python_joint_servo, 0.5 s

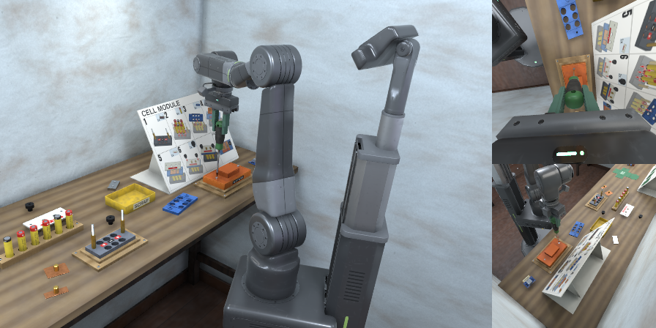R joints 47 18 76 0 86 70, 312 -372 1046, 0 0 -100, 89 -47 0, 31. Torso joints 342. Base. Camera 15 1059 1587, 12 -90 -41, -98 -17 8
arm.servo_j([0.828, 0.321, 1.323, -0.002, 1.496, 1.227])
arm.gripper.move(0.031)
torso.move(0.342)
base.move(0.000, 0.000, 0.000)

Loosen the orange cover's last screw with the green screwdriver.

arm.servo_j([0.828, 0.323, 1.345, -0.003, 1.470, 1.709])
arm.gripper.move(0.022)
